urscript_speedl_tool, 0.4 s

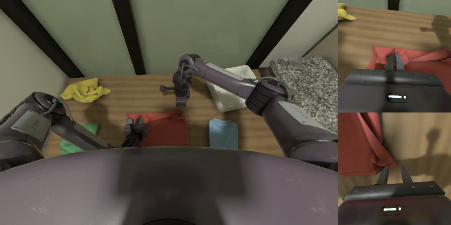R 56 667 373, 0 100 0, -4 0 100, 35. L -157 678 281, -4 57 82, 100 0 5, 5. Base. Head 0 64. Camera 724, 0 90 43, 100 0 0

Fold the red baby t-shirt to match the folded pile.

speedl(in_tool([0.010, -0.013, 0.010, 0.06, -0.01, -0.31]), a=5) # right
rq_move(203) # right
speedl(in_tool([0.000, 0.000, 0.000, 0.00, 0.00, 0.00]), a=5) # left
rq_move(240) # left
set_base([0.000, 0.000, 0.000])
set_head([0.00, 0.00])
